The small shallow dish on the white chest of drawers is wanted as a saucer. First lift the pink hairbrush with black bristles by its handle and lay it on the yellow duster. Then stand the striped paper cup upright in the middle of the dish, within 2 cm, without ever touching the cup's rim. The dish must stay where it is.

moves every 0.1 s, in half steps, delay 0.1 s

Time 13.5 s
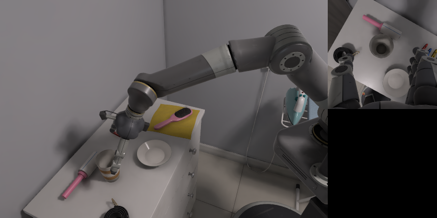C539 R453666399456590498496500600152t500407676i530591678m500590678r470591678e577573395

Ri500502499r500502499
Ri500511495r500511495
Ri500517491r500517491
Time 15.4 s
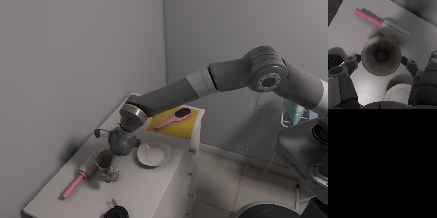C539 R444687398456590498496500600106t500431676i530625657m500560678r470624657e566588395

R492520499t500508500
R494514500t500500501i500499501m500493500r500499500
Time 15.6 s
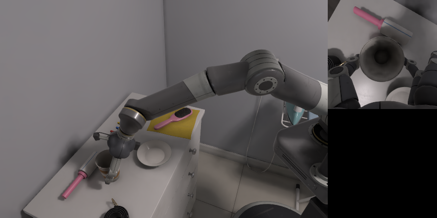C539 R443690398456590498496500600100t500435676i530625657m500559678r470624657e564590395

R497506501t500511500i500496503m500477498r500495504
Rt500503499i500499500m500501500r500501499
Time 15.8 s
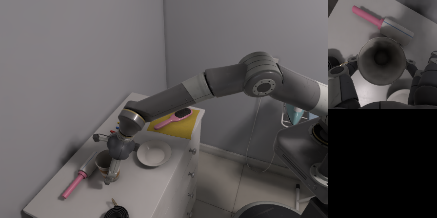C539 R442691398456590498496500600090t500437677i530623658m500550678r470622658e564591395

Rt500503499i500501499
hold
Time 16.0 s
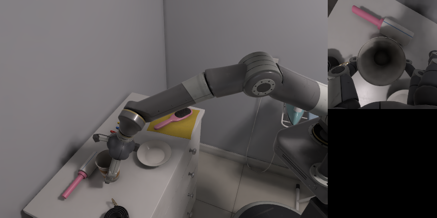C539 R442691398456590498496500600090t500440676i530623658m500553678r470624658e564591395

Rt500502500m500493500
R500500500t500511500m500488500
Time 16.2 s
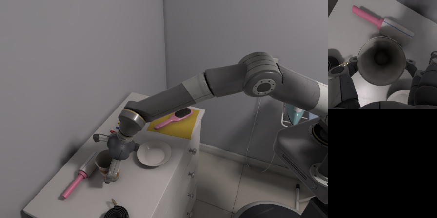C539 R442691398456590498496500600092t500440676i530625657m500555678r470624657e564591395

Rt500512500m500488500
Rt500511500m500495500
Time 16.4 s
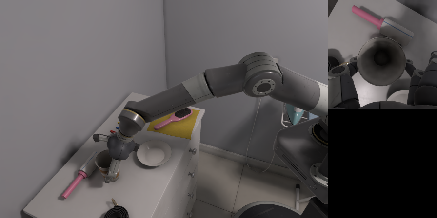C539 R442691398456590498496500600075t500447676i530625657m500546678r470625657e564591395

Rt500511500m500495500
Rt500500499i500499501r500499501
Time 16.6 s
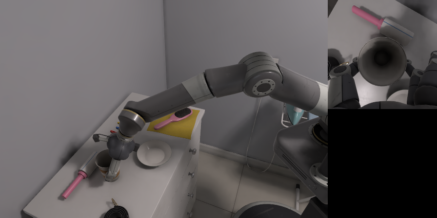C539 R442691398456590498496500600071t500451676i530625657m500546678r470625657e564591395

Ri500496504m500496499r500496504
Ri500494505r500495504
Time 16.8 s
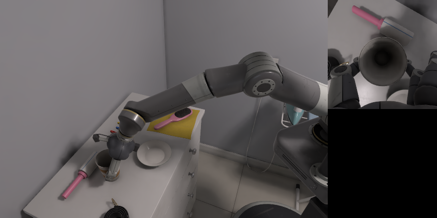C539 R442691398456590498496500600072t500450676i530624658m500545678r470624658e564591395

Rt500501500i500496504m500495499r500494505
Rt500503500m500497500r500495504
